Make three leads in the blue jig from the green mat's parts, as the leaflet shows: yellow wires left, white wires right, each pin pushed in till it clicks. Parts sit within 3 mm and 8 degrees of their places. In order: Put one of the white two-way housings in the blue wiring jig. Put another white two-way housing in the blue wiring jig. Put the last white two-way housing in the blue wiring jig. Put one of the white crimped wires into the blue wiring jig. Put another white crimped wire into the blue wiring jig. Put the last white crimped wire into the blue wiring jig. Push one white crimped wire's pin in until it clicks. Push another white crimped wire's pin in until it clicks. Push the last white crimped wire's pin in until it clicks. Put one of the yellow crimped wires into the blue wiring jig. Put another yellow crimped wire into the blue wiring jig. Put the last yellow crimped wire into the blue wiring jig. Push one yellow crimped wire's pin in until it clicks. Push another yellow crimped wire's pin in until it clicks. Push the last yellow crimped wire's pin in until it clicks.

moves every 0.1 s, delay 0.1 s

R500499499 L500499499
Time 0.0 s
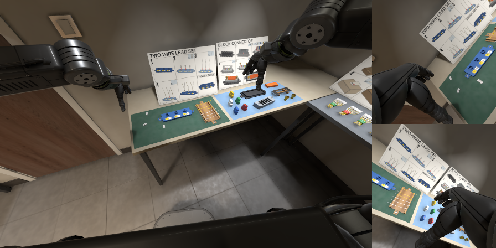C550 R559558349500600500489500599081t513490603i518589604m503590605r489590602l476588586e610506268 L446574342500600500511500401081t513510603i518411604m503410605r489410602l476412586e389524271

Lm500501500
Li498500500m500516499r500509501l500502501
Li497500500m500537488r500536496l502520506
Li496500500m501547468r502554473l505545497
Li497500500m502536463r502544457l506552473
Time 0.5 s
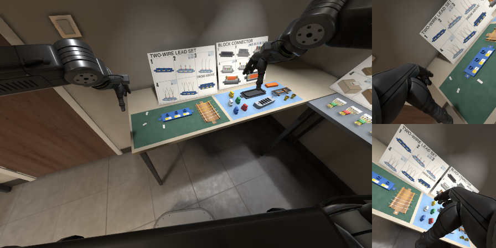C550 R559558349500600500489500599081t513490603i518589604m503590605r489590602l476588586e610506268 L446574342500600500511500401068t513510603i515411604m504448593r489447597l478434591e389524271

Lm501516473r502520462l504533460
Li499500500
Lm500501495l500500488
Li500501500m500500496r500500496l500499496
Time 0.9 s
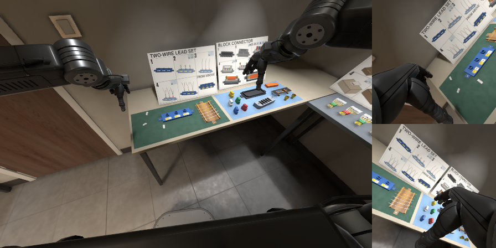C550 R559558349500600500489500599081t513490603i518589604m503590605r489590602l476588586e610506268 L446574342500600500511500401060t513511603i513411604m505464565r491467559l482468552e389524271

L499506504502498498500t500494501i500506501
L498515511504494494500t500489501i500511501
L495531522506488488500t500488501i500514501
L492548532509483482500t500487500i500513500
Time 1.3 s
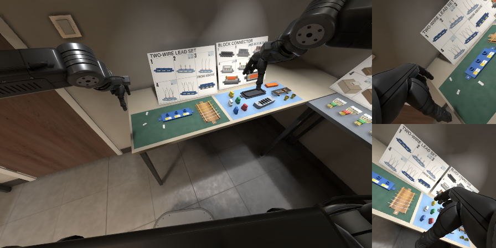C550 R559558349500600500489500599081t513490603i518589604m503590605r489590602l476588586e610506268 L446577344503600502514502401048t513503604i513420605m505463563r491467556l482467550e389525271

L488562536510479479500t500488500i500513500
L485572534511478477500t500487500i500512500e496546512
L483578526510479477500t500488500i500512500e495551508
L481581517509480478500t500490500i500510500e495553504
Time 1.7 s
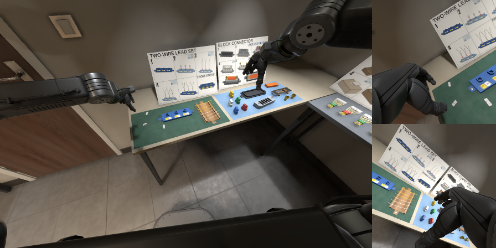C550 R559558349500600500489500599081t513490603i518589604m503590605r489590602l476588586e610506268 L442598357525596516538505408023t513486605i513438605m505464562r491467556l482467550e388539276

L482578507508483481500t500492500i500505500e495550501
L485570501506486485500t500501500
L489557497504491490500t501493498i501510497m500500499r500499498l500500499
L494543497t500498500i500502500m501500500r500500499
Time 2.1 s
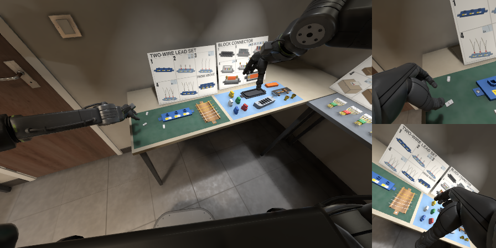C550 R559558349500600500489500599081t513490603i518589604m503590605r489590602l476588586e610506268 L438619359538588527553503415013t513480604i513445605m505464562r491466556l482467550e387553276

L497528497t500494499i500504499
L499515498t501485496i502512496m500500498r500500498l501500498
L500506499t500499500i500501500m499500500r500500501l501500500
Lt500492498i500507498m500500499r500500499l500500499
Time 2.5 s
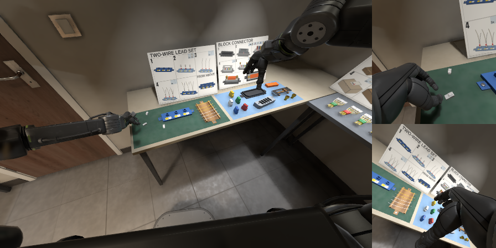C550 R559558349500600500489500599081t513490603i518589604m503590605r489590602l476588586e610506268 L437626359539587528555503416000t514470602i515454603m505464561r492466554l482467549e387557276

Lt499508502i498490503m500500502r500500501l500500501
Lm500500501r500500501l500500501
Li499492502
Lt500503501
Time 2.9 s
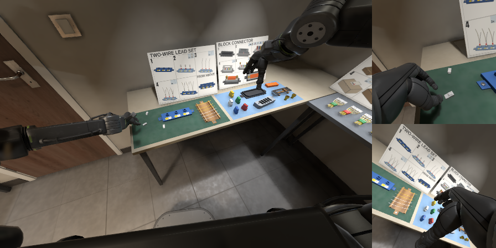C550 R559558349500600500489500599081t513490603i518589604m503590605r489590602l476588586e610506268 L437627359539587528555503416008t513476604i513446605m505464562r492467555l482467550e387557276

hold
L500499498
hold
hold
L500499499
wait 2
L505506503
L510514507
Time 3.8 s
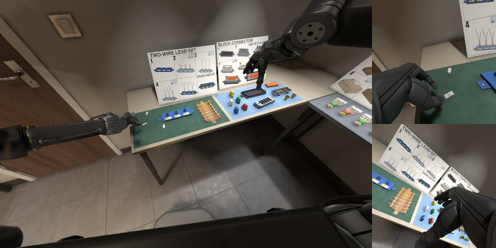C550 R559558349500600500489500599081t513490603i518589604m503590605r489590602l476588586e610506268 L438627359539587529555503416010t513477605i513445605m505464562r492467556l482467550e387557276

L513519510
R500500499 L513519510
L511515507
L508511504
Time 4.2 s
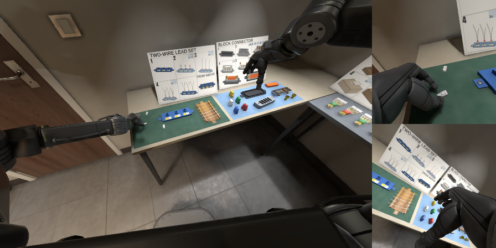C550 R559558349500600500489500599081t513490603i518589604m503590605r489590602l476588586e610506268 L441632362539588528555503416010t513477605i513445605m505464562r492467556l482467550e390560279

L504506502
hold
L501501500
hold
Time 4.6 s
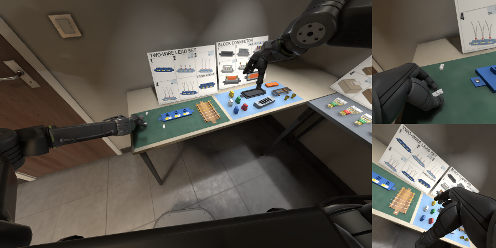C550 R559558349500600500489500599081t513490603i518589604m503590605r489590602l476588586e610506268 L443634363539587528555503416010t513477605i513445605m505464562r492467556l482467550e392563281

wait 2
Lt500497500i500502500
L500499499t500495500i500505500
Lt500495500
Lt499495500i500505500
Lt500495500i501505500
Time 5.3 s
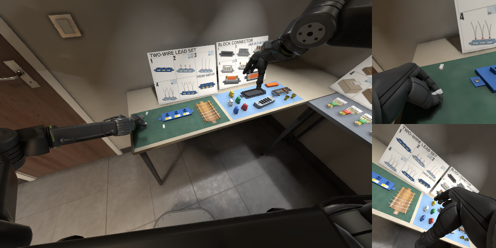C550 R559558349500600500489500599081t513490603i518589604m503590605r489590602l476588586e610506268 L443634363539587528555503416003t513472605i513450605m505464562r492467556l482467550e392563281

Lt500497500
Lt500499499i500501499r500500499
Li500501499m500500499l500500499
L499499499
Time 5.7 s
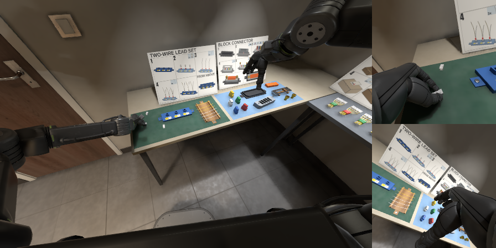C550 R559558349500600500489500599081t513490603i518589604m503590605r489590602l476588586e610506268 L443634363539587528555503416002t513472605i513451605m505464562r492467555l482467550e392563281

L498494498e499493500
L495488496m500500499
L492483493499500500500
L489482491r500499499
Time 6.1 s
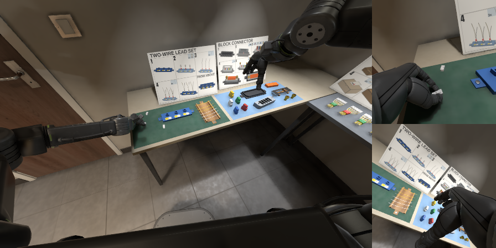C550 R559558349500600500489500599081t513490603i518589604m503590605r489590602l476588586e610506268 L441632362539587528555503416002t513472604i513451605m505463561r492467555l482467549e391561280

L488483491
L490486492
L493491494
hold
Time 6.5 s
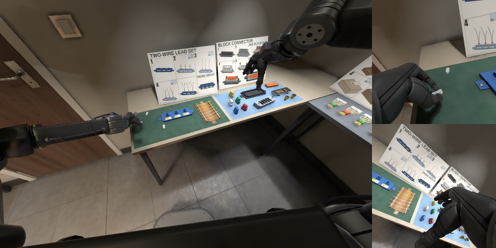C550 R559558349500600500489500599081t513490603i518589604m503590605r489590602l476588586e610506268 L438628360539588528555502416002t513472604i513451605m505463561r492466554l482467549e388558277

hold
hold
hold
L506495502502503504500
L513492505504507509500
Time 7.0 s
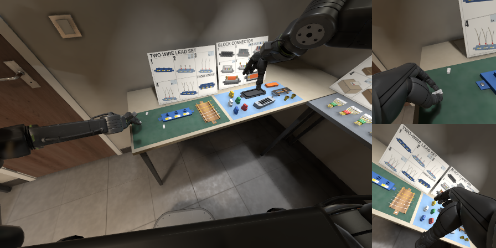C550 R559558349500600500489500599081t513490603i518589604m503590605r489590602l476588586e610506268 L438627360539588528555502416002t513472604i513451605m505463561r492466554l482467549e387557277

L524487509507513516500
L532483511509518522500e520490524
L537481513510522526500
L540479514511523528500
